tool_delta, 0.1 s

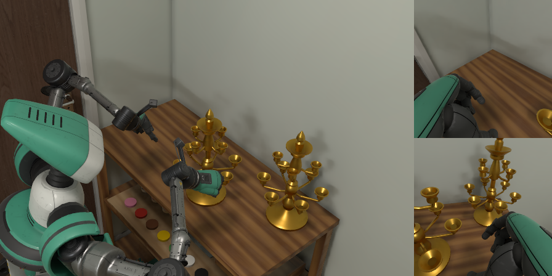R 40 1121 1221, -4 85 53, 99 -3 12, 38, tips 15 10 125, 15 83 125, 6 43 74, -10 40 66, -21 39 59. L -154 1115 1476, 48 86 16, 29 2 -96, 29, tips 15 -16 125, 15 -77 125, 7 -43 74, -10 -40 66, -21 -39 59. Base. Camera 1336, 2 61 79, 100 -4 0

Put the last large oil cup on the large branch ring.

R463505467501500499501t500500500i500500500m500500500r500500499l500500500 L499500500500499500501t500500500i500500500m500500500r500500499l500500500 B500500500
